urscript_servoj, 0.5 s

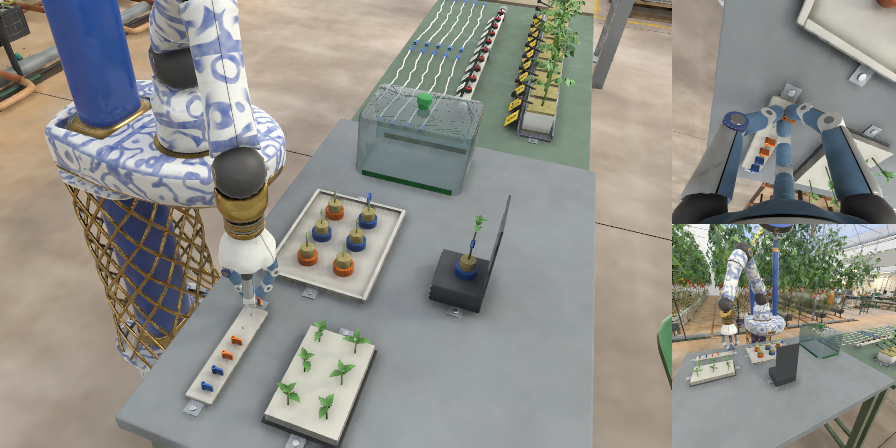R joints 38 32 -3 122 3 27 -43, 352 -250 43, 0 0 -100, 100 0 0, 3, tips 0 -9 146, 9 5 146, -8 4 146. Torso joints 589. Base. Camera 726 -745 719, -32 69 -65, 90 43 3
servoj([0.6583, 0.5517, -0.0555, 2.1275, 0.0567, 0.4647, -0.7527])
rq_move(250)
set_thumb([0.000, -0.009, 0.146])
set_index([0.009, 0.005, 0.146])
set_middle([-0.008, 0.004, 0.146])
set_torso([0.589])
set_base([0.000, 0.000, 0.0000])

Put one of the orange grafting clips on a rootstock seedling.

servoj([0.2609, 0.3222, -0.2250, 2.3988, 0.1666, 0.4363, -0.0643])
rq_move(255)
set_thumb([0.000, -0.004, 0.143])
set_index([0.002, 0.001, 0.142])
set_middle([-0.002, 0.001, 0.143])
set_base([0.000, 0.000, -0.0001])
